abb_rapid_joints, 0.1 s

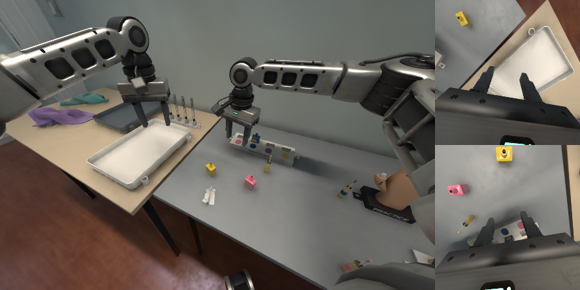R joints 100 42 -98 93 97 -88 106, 482 -195 98, 0 0 -100, 82 57 0, 55. L joints 97 10 -80 60 91 -103 42, 537 51 173, 0 0 -100, 16 99 0, 56. Torso joints 304. Base. Head -16 41. Camera 121 -23 405, 73 -21 -65, -27 -96 0
T_ROB_R: MoveAbsJ [99.7,41.6,-98.2,92.6,97.0,-87.8,105.9], vmax, fine, tool0;
T_ROB_R: g_MoveTo 55.1;
T_ROB_L: MoveAbsJ [97.0,10.3,-80.3,60.3,90.9,-102.8,41.6], vmax, fine, tool0;
T_ROB_L: g_MoveTo 56.1;
Set_torso [303.6];
Set_base [0.0,0.0,0.0];
Set_head [-15.9,40.7];

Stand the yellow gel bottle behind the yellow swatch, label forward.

T_ROB_R: MoveAbsJ [100.3,36.3,-98.1,97.3,97.8,-87.0,122.5], vmax, fine, tool0;
T_ROB_L: MoveAbsJ [96.8,9.9,-80.7,59.9,90.4,-102.7,40.5], vmax, fine, tool0;
Set_torso [306.3];
Set_base [-0.1,0.0,0.0];
Set_head [-15.8,40.6];
